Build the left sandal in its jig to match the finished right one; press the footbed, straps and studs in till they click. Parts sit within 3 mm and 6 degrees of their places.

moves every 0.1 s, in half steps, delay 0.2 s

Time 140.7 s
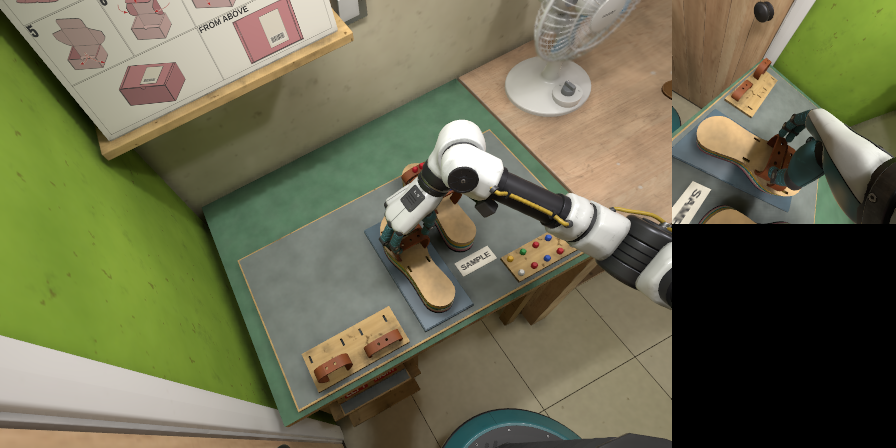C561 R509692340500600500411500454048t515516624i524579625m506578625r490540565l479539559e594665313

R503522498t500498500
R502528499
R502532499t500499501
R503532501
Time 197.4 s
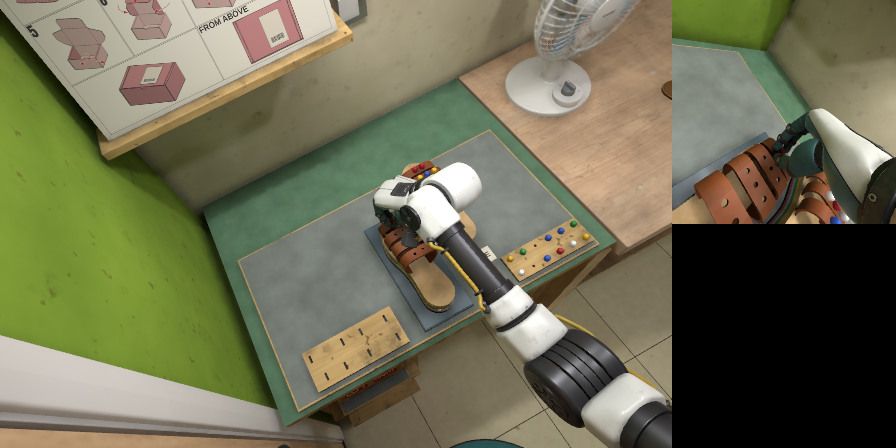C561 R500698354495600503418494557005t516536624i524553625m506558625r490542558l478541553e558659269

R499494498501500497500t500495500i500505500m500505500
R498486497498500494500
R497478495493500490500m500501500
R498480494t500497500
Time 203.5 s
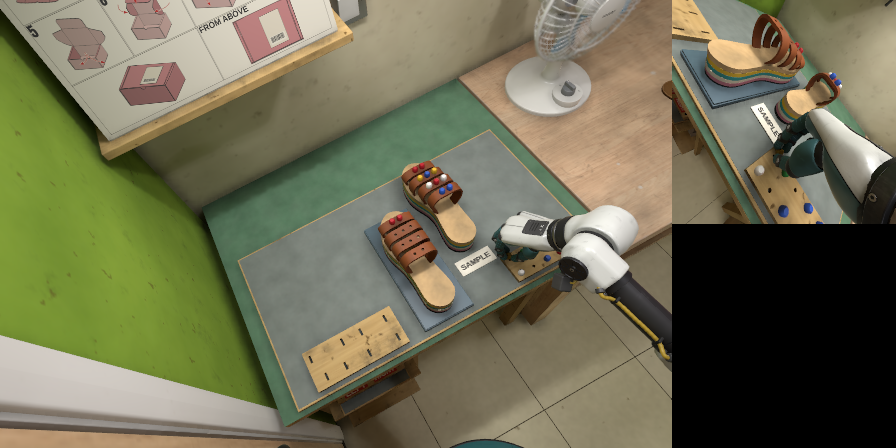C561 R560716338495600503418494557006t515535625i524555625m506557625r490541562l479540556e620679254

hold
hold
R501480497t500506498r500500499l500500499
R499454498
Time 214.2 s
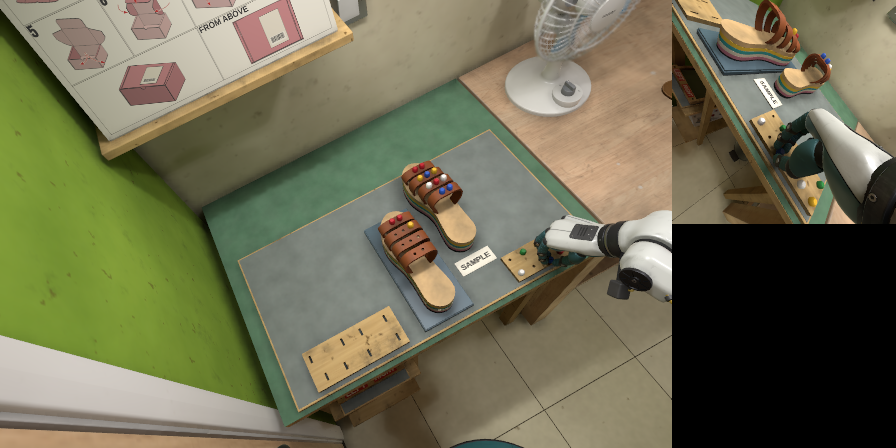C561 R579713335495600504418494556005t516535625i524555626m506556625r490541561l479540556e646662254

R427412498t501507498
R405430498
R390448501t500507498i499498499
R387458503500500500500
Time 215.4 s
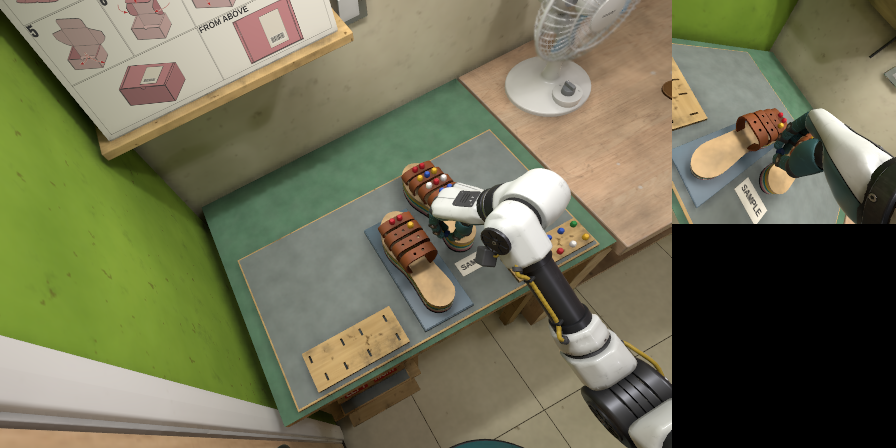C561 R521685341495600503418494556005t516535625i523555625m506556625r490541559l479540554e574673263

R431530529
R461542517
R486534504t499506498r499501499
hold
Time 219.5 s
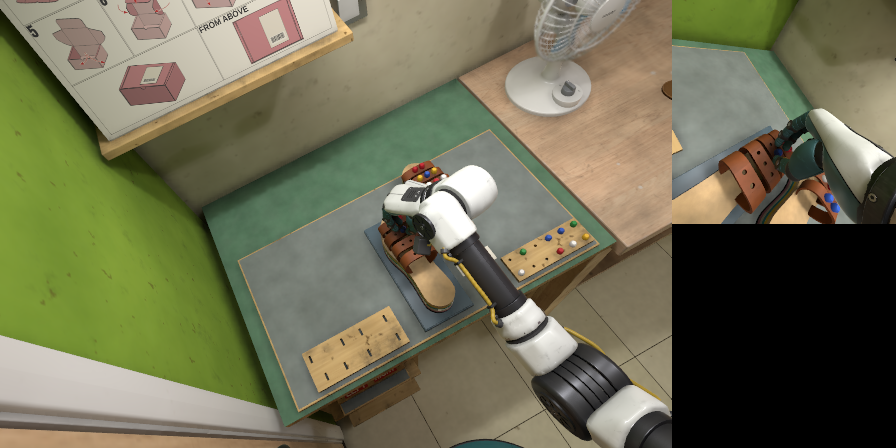C561 R506693347498600501418498557014t515532624i524560626m507562626r490542559l478541553e561665265

R501496497
Rl500500501
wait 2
R517472489t500495501i500503500m500503500r500500502l500500502
R536452481r500500503
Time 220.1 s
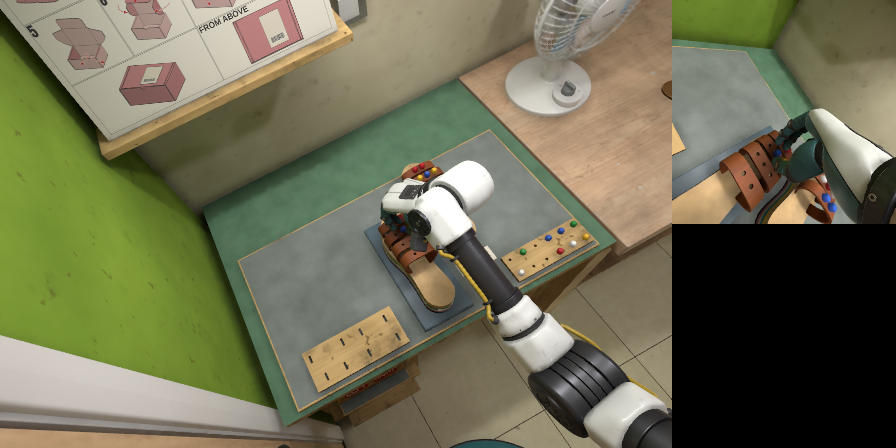C561 R506692347500600500418500557018t515530624i524563626m507563626r490542559l478541554e560664266

R567454470t500497501r500500504l501498503
R590476459t500501500l501498503
R608492457r500500502l501499503
R612498462r500500502
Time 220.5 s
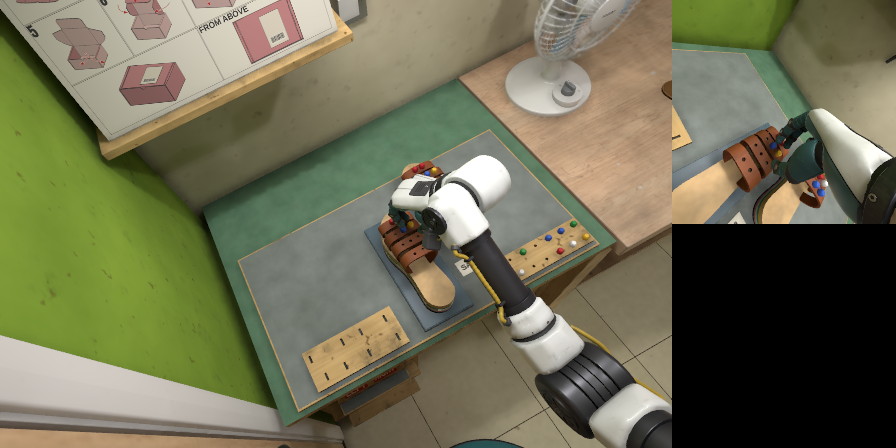C561 R515685343500600501418500557025t515526625i524566626m507565626r490542562l478540557e569670265

R612506476l500500502
R612514491
R613518504r500499501
R612520510
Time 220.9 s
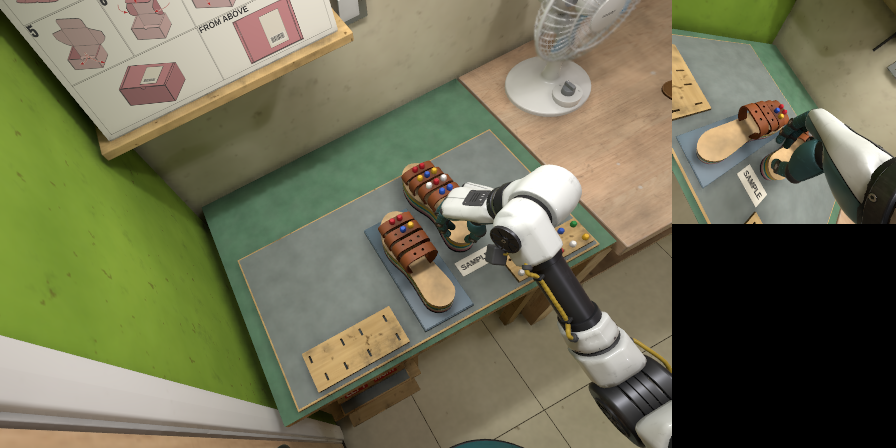C561 R537686337500600501418500557024t515527625i524566626m507566626r490542565l478539559e593677264

R610522511r500499501
R610524511
R611522512
R610522513t500503499i499499499m500499499
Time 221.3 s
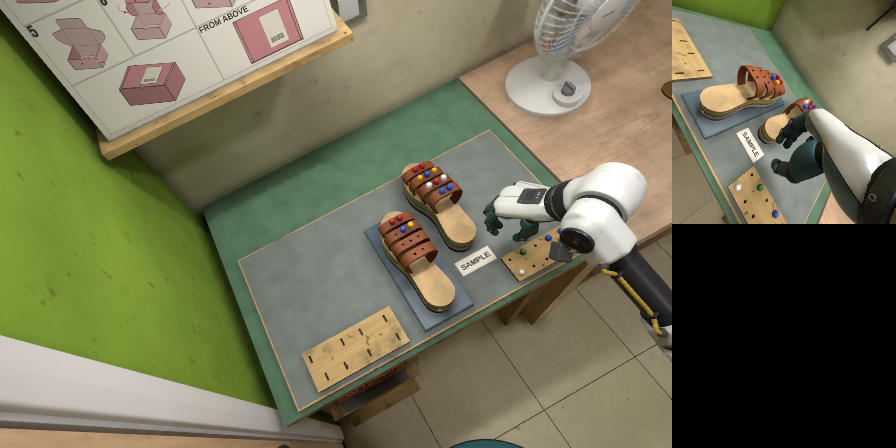C561 R557690339500600500417500556024t515527625i524566626m507566626r490541566l478539560e616673264

R608528515t500502500i500498500m500499500
R605536514t500502500
R598548517
R587558519
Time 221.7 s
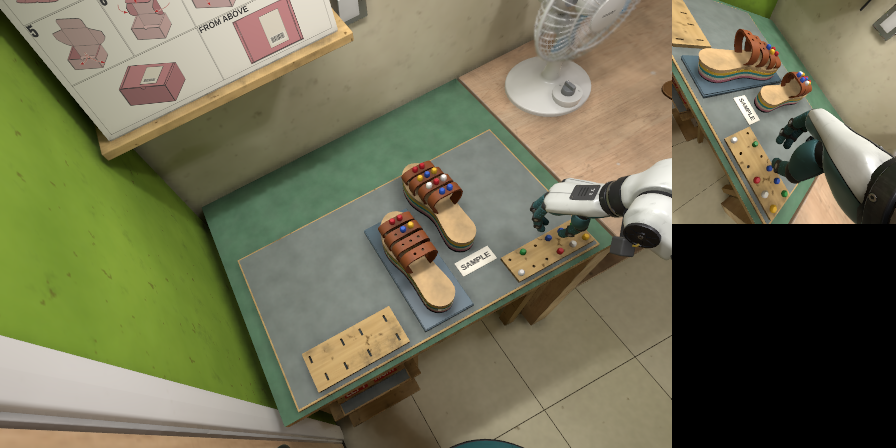C561 R582697343500600500417500556021t515529624i524564625m507565625r490540566l478539560e648652263

R569558517
R547548512
R525528505
hold
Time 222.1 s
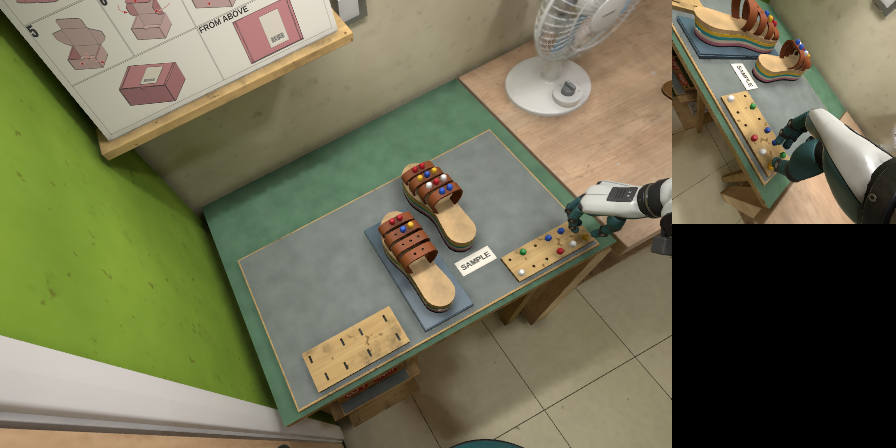C561 R599708346500600500417500556020t515530625i524564626m507565626r490540566l478539560e651649261

hold
hold
hold
hold
hold
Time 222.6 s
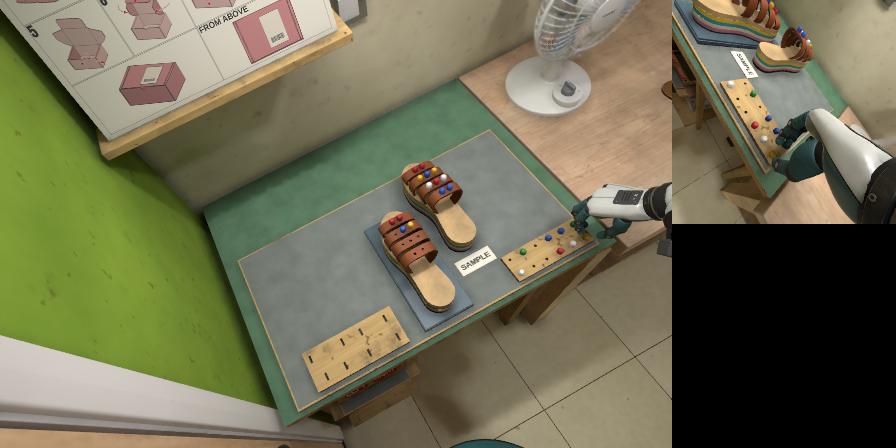C561 R601711347500600500417500556020t515530625i524564626m507565626r490540566l478539560e651649261

R496496498
hold
R496496498
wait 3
R497510499
R497522499
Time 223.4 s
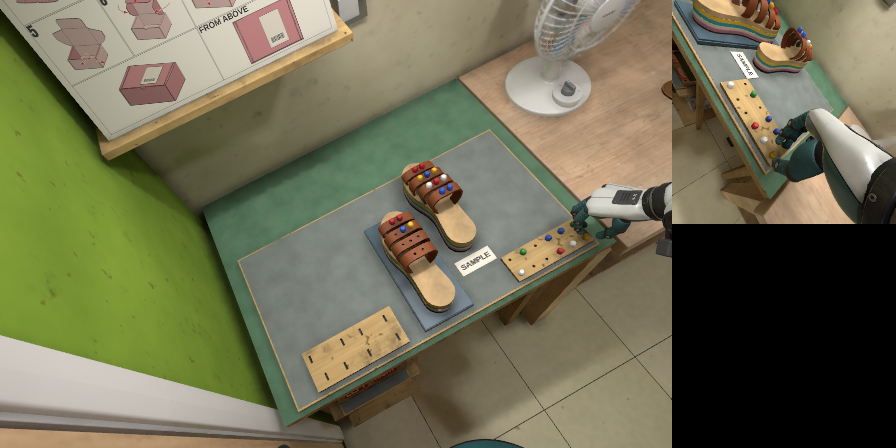C561 R600711347500600500417500556020t515530625i524564626m507565626r490540566l478539560e651650261

R497528499
R497524499t500505500i500494500m500494500
R499518498
R498510497t500505500i500494500m500494500
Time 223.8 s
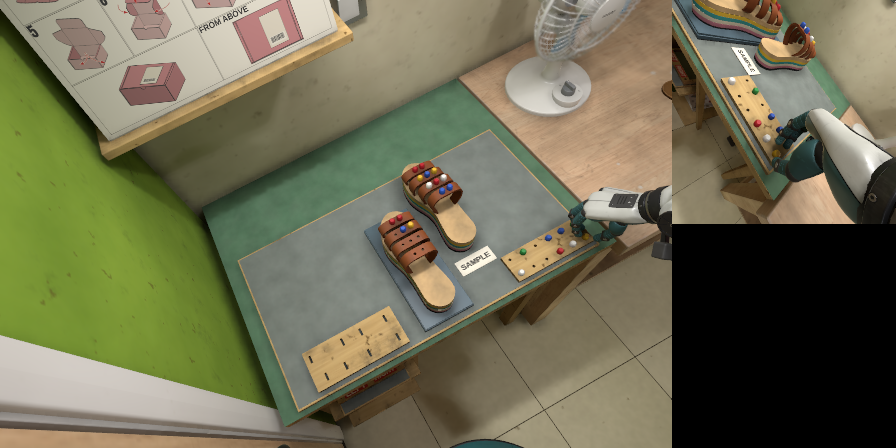C561 R600715347500600500417500557020t515530625i524564626m507565626r490540566l478539560e648653261

Rt500505500i499494500m500494500
Rt499500500i499494500m500494500
Ri500493499m500499499
Rt500506498i500498498m499498498l501500499
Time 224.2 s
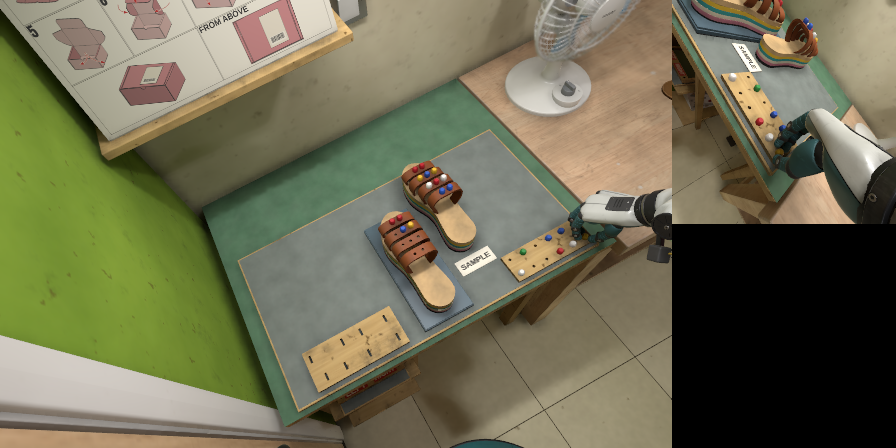C561 R600717347500600501417499556008t515534625i524557626m507557626r490540566l478539560e647656260

Ri500500499r500500498l501500498
R501502497m500497499r500500497l501500497
R499494498
R499488498r500501498l500501498
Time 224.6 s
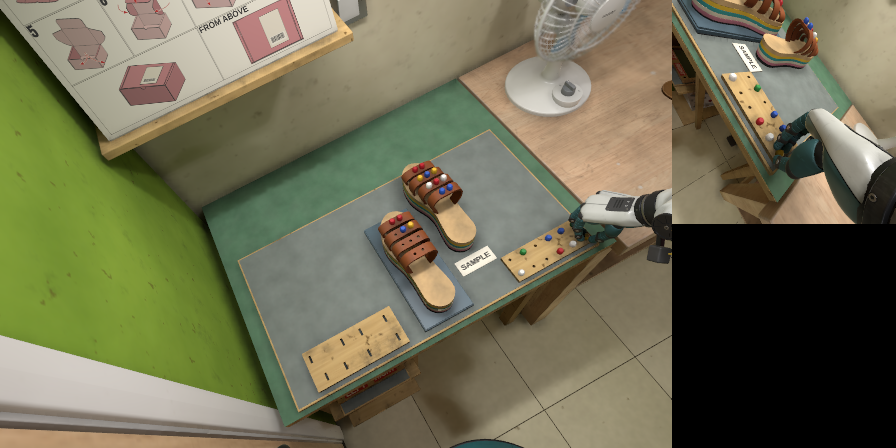C561 R600717347500600500417500556006t515534625i524554625m506557625r490540565l479539559e647656260

R497484499
R498486497
R502492492503500505500
R506496487507500510500
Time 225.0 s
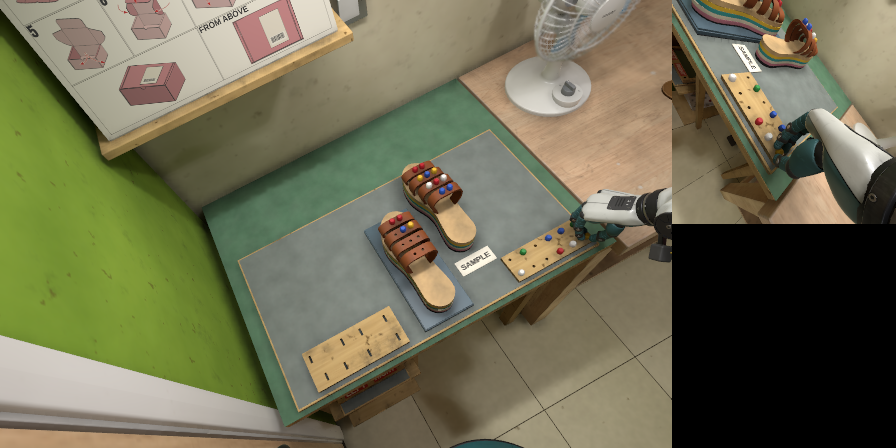C561 R600716347500600500418500557006t515535625i524555625m507557626r490541562l479540556e648655260

R505504489506500508500
R501508494
R498508497
R499508498
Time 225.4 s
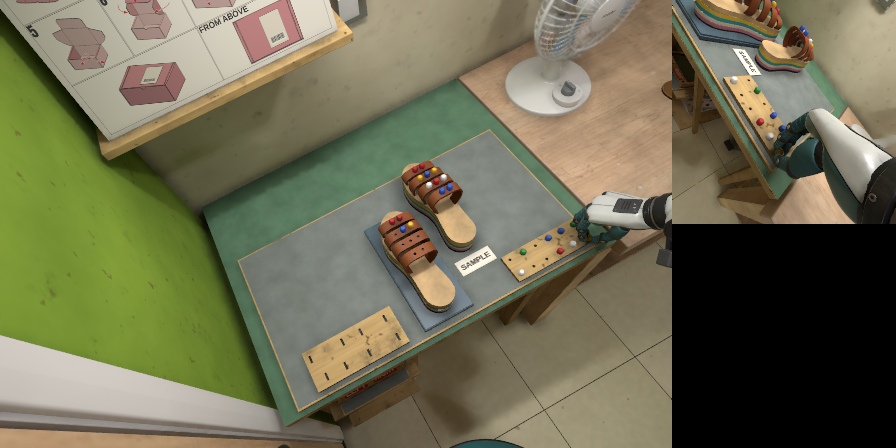C561 R601716346495600503418494556006t515535624i524555625m507557625r490541562l479540556e652651259

hold
hold
hold
R495476496t501506498i499498499r500500499l500500499
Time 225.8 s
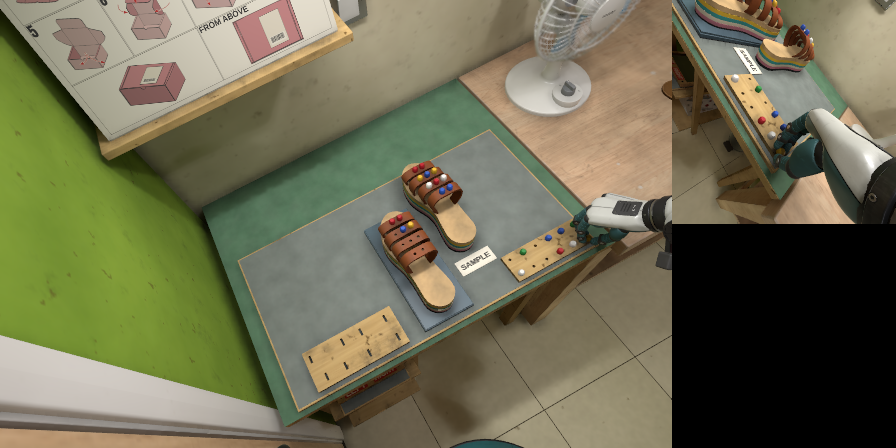C561 R601717346495600503418494556006t515535624i524555625m507556625r490541562l479540556e651652259

R487450494t501507498m499496499r500500498
R463422488i499497499l500500498
R439414481r500501498
R418420478
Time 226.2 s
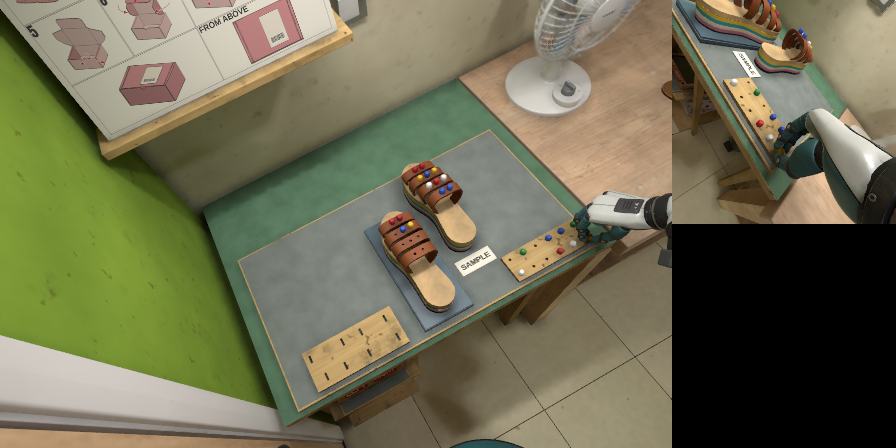C561 R599711345495600503418494556005t516536624i524555625m506556626r490541561l478540555e655645260

R403434480t500507498
R392452483t500506499
R386466484i500498500
R384472484
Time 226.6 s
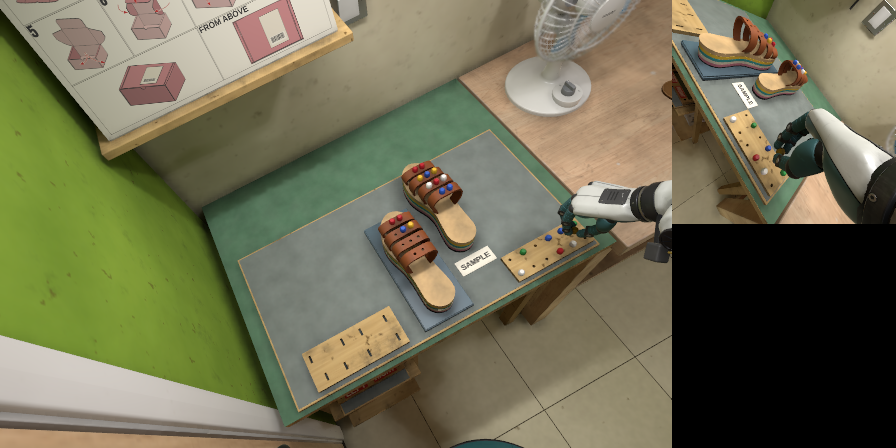C561 R586698342495600503418494556005t516536624i524555625m506556626r490542560l478540554e653646262

R382472485t499506498r500499501
R385470485i499497499
R384472484
R386474484
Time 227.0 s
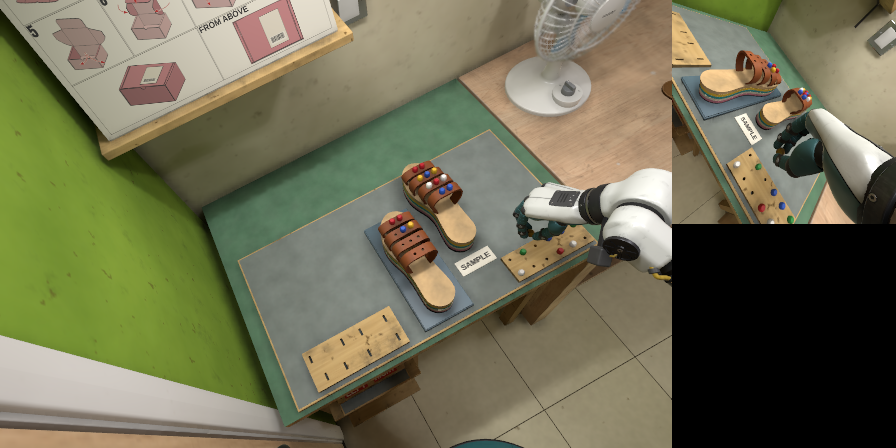C561 R560691339495600503418494557005t515536625i524555626m506556626r490541560l478540554e621672263

R383474487
R384478495
R385482504
R386490516r500501499
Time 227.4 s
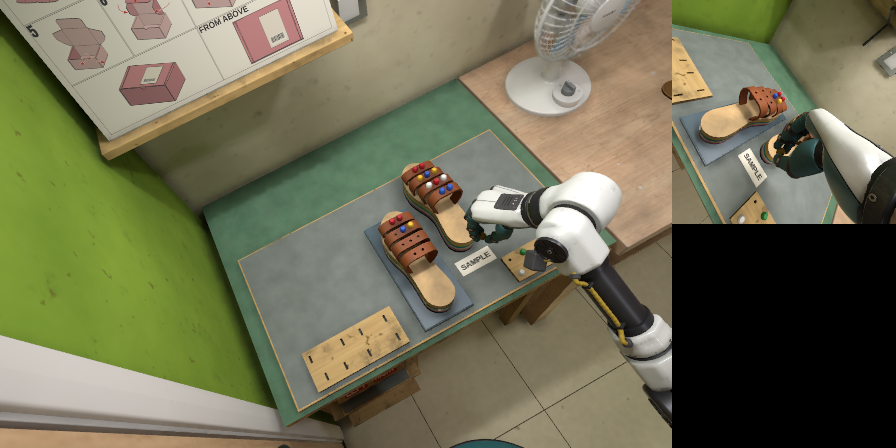C561 R537687336495600503418494556005t515535624i524555626m506556626r490541560l478540554e589678262

R390496525t500507498m500496498
R394506532
R401514532
R431532522
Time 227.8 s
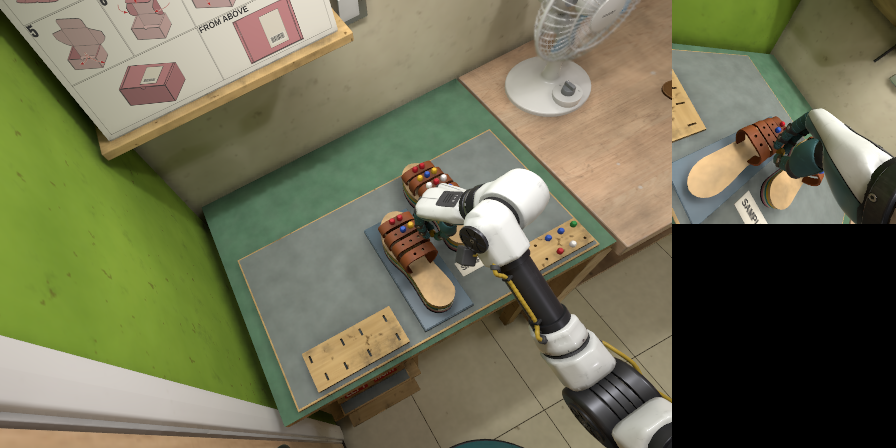C561 R514686341495600502418495556005t515535624i524555626m506556626r490542560l478540554e566670263

R462542511
R488534503
hold
R502500499
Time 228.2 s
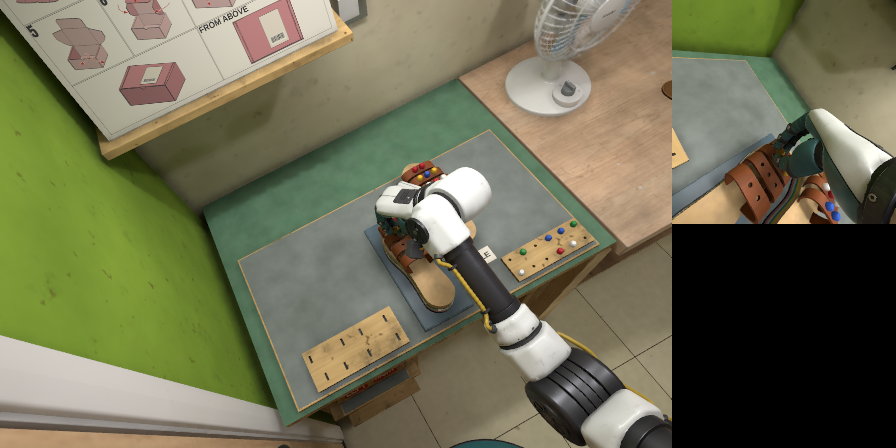C561 R501691345496600502417495556005t515535624i524555626m506556626r490542560l478540554e559666263

hold
hold
hold
hold
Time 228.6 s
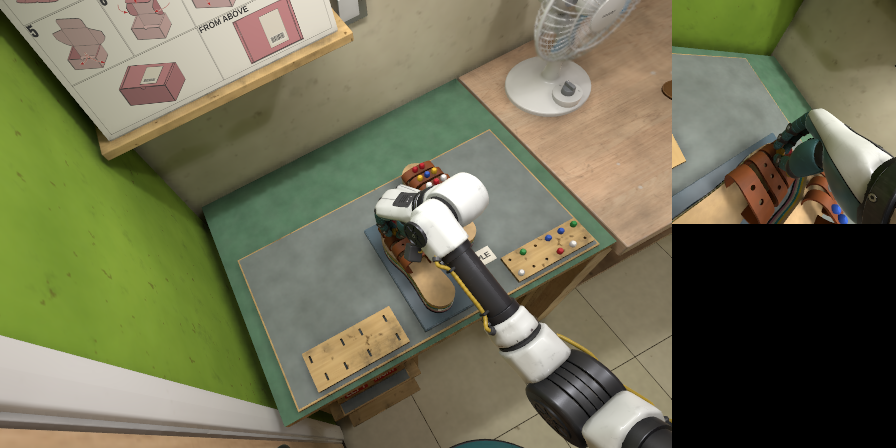C561 R501694345495600503418494556005t515535624i524555626m506556626r490542560l478540554e559666263

hold
R502494496
hold
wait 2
R501498497t500508498i499497499r500500499l500501499
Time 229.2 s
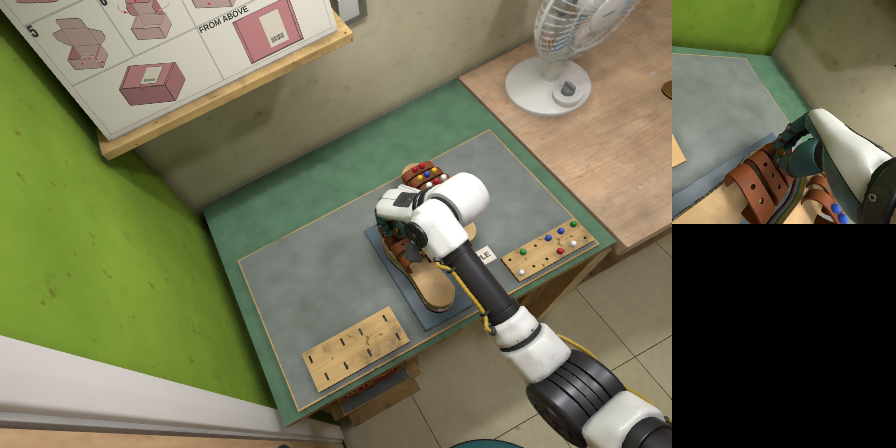C561 R502693345495600503418494556005t515535624i524555626m506556626r490542560l478540554e559666263

R502500496
R502502496m500495498r500500498l500501499
hold
R501500497l501500499
R502498499
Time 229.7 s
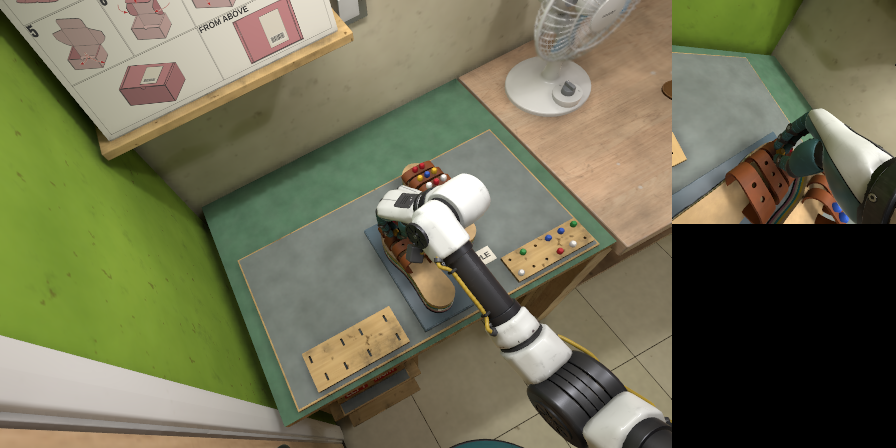C561 R502694345495600503418494556005t515536625i523555626m506556626r490542558l478541553e560667263

R499498498
R497496499
R495498496
hold
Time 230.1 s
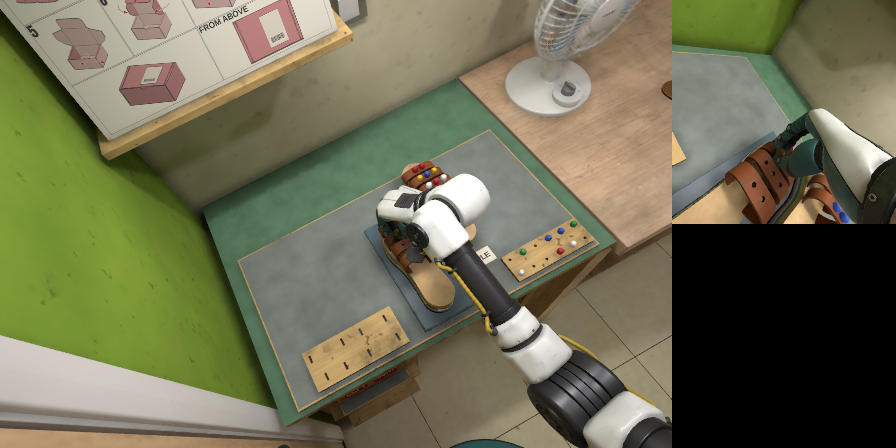C561 R502695345495600503418494556005t515536625i523555626m506556626r490542558l479541552e559666263

R499498491
R502498492
R504498495
hold
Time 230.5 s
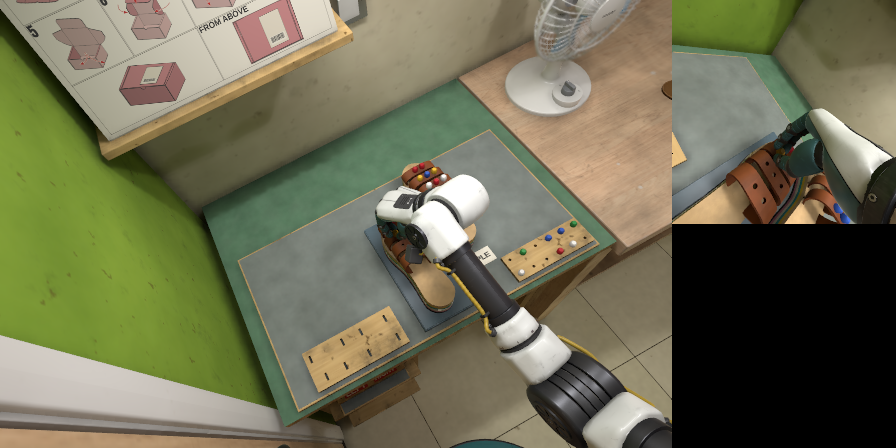C561 R502695345495600503418494556005t515536625i523555626m506556626r490542558l479541552e559667262

R502498499
R500498500
hold
R499498498t499506498m500496498
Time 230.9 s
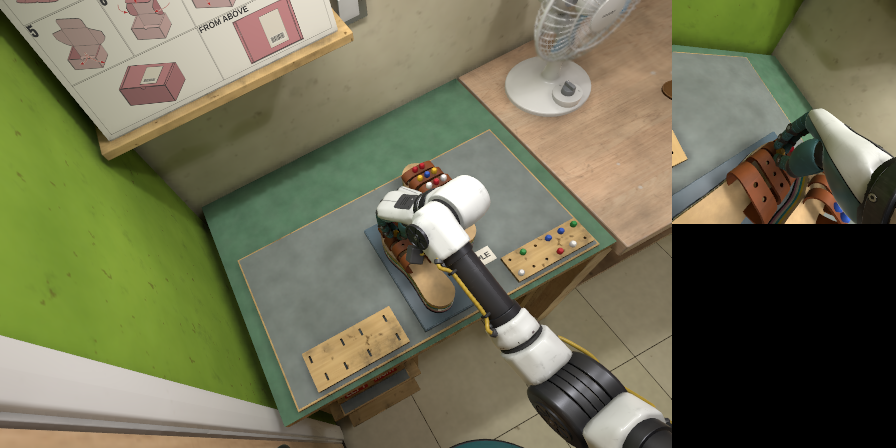C561 R502695345495600503418494556005t515536625i523555626m506556626r490542558l479541552e560667263

Rt500502500i500499500m500499500
Rt500499500i500501500m500501500
R499496498t500497500i500503500m500503500
Rt500495500i500505500m500506500
